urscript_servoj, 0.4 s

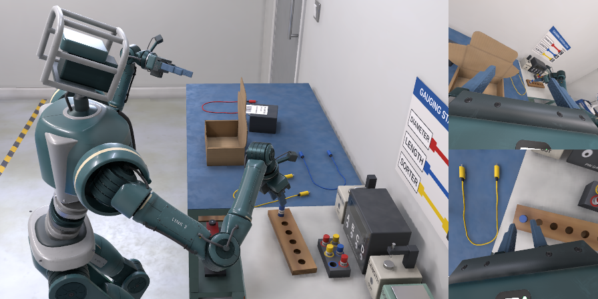R joints 51 36 -38 104 -131 99 29, 542 -205 89, 40 9 -91, 21 -98 0, 29. L joints 25 40 29 126 -89 83 15, 426 287 325, 71 -68 -19, -57 -71 42, 110. Torso joints 363. Base. Camera -139 -1263 1003, 36 78 -51, 91 -41 2
servoj([0.8899, 0.6248, -0.6590, 1.8074, -2.2869, 1.7284, 0.5048]) # right
rq_move(187) # right
servoj([0.4317, 0.7031, 0.5143, 2.2024, -1.5585, 1.4477, 0.2620]) # left
rq_move(0) # left
set_torso([0.363])
set_base([0.000, 0.000, 0.0000])

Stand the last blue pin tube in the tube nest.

servoj([0.8607, 0.6044, -0.6938, 1.7316, -2.3264, 1.6434, 0.4662]) # right
